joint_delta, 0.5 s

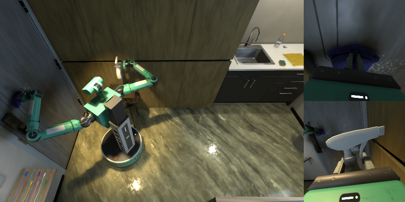R joints 89 126 -80 120 -2 47 -80, 372 -509 1123, 76 65 0, 65 -76 0, 51. L joints 134 65 -101 111 -139 88 -111, 615 473 1287, 81 56 -20, 57 -82 0, 12. Torso joints 508. Base. Camera -949 512 2374, 38 -50 -78, -81 -59 -2

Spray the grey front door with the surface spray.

R499500501500500500501495 L499502501503499502500494 B500500500
